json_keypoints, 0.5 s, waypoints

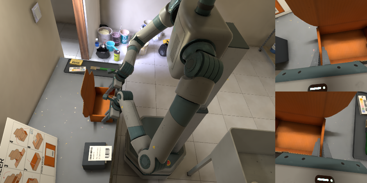R 446 -79 30, 45 -1 -89, 0 -100 1, 9. L 448 141 30, 44 0 -90, 0 -100 0, 9. Base. Camera 363 723 1012, -10 -64 -76, -99 1 12
{"right": {"points": [392.7, -78.4, 137.6, 446.3, -64.8, 30.2, 446.2, -93.6, 30.3]}, "left": {"points": [395.7, 140.6, 137.5, 448.1, 126.4, 29.6, 448.1, 155.1, 29.6]}, "base": [0.0, 0.0, 0.000]}

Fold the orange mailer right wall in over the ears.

{"right": {"points": [394.4, -77.2, 131.4, 446.9, -65.6, 23.4, 446.8, -89.8, 23.5]}, "left": {"points": [395.8, 141.6, 131.0, 448.1, 129.4, 23.0, 448.1, 154.1, 23.0]}, "base": [0.0, 0.1, 0.001]}
